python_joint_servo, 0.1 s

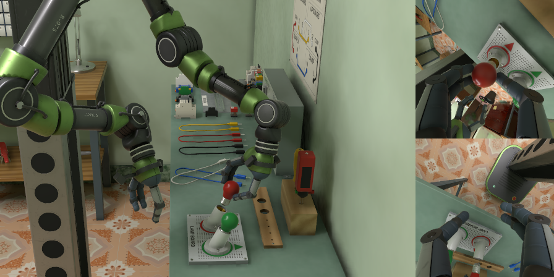R joints -43 -49 120 -40 -81 -72, 162 -244 115, 0 0 -100, -57 82 0, 56, tips 0 -37 145, 12 36 146, -12 36 147. L joints -44 31 46 21 -73 168, 387 -162 132, -55 25 -80, 38 -77 -50, 37, tips 0 28 145, 12 -27 147, -12 -26 146. Torso joints 816. Base. Camera 239 -1514 906, 5 91 -42, 100 -5 1
right.servo_j([-0.745, -0.853, 2.100, -0.701, -1.412, -1.257])
right.gripper.move(0.056)
right.move_thumb(0.000, -0.037, 0.145)
right.move_index(0.012, 0.036, 0.146)
right.move_middle(-0.012, 0.036, 0.147)
left.servo_j([-0.761, 0.548, 0.803, 0.365, -1.276, 2.923])
left.gripper.move(0.037)
left.move_thumb(0.000, 0.028, 0.145)
left.move_index(0.012, -0.027, 0.147)
left.move_middle(-0.012, -0.026, 0.146)
torso.move(0.816)
base.move(0.000, 0.000, 0.000)

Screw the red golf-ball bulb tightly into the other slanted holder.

right.servo_j([-0.744, -0.854, 2.100, -0.702, -1.411, -1.258])
left.servo_j([-0.761, 0.553, 0.780, 0.366, -1.261, 2.941])
left.gripper.move(0.023)
left.move_thumb(0.000, 0.017, 0.143)
left.move_index(0.012, -0.018, 0.145)
left.move_middle(-0.012, -0.018, 0.144)
